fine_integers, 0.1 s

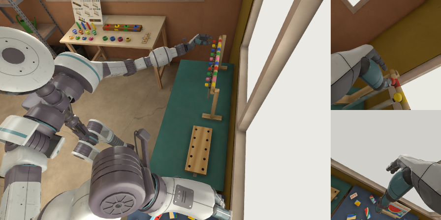R 709 -264 746, 0 0 -100, 100 0 0, 119, tips 21 -14 152, 30 130 154, 6 130 155. L 632 946 327, 100 0 0, 0 -100 0, 17, tips 21 -32 153, 23 -84 155, 8 -54 91. Base. Camera 717 -313 1253, -24 50 -83, 96 26 -13
70875,-26415,74577,22181,22209,59,11900,2128,-1358,15191,2995,12959,15360,574,13026,15451,63201,94607,32744,-22225,-7,-22195,1692,2149,-3179,15278,2296,-8393,15461,838,-5429,9114,0,0,0

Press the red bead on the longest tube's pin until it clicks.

71003,-26399,74482,22186,22214,40,11900,2125,-1353,15192,2996,12954,15362,572,13023,15453,64214,95574,32642,-22238,-19,-22178,1724,2122,-3159,15278,2307,-8301,15453,834,-5429,9254,12,1,0
